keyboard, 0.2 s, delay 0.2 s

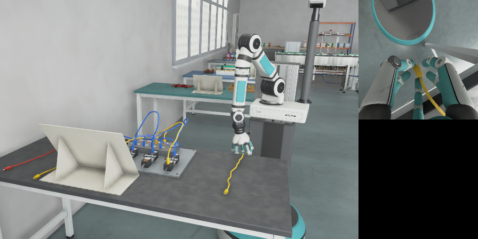R 388 717 1653, 20 98 -2, -20 2 -98, 38, tips 0 -26 147, 26 -8 147, 16 22 146, -16 22 147, -26 -8 147. Base. Camera 1499, 0 29 96, 100 -1 0

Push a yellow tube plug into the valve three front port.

> x15 thumb 0 3 0 index -3 2 0 middle -1 -2 0 ring 2 -3 0 little 3 1 0
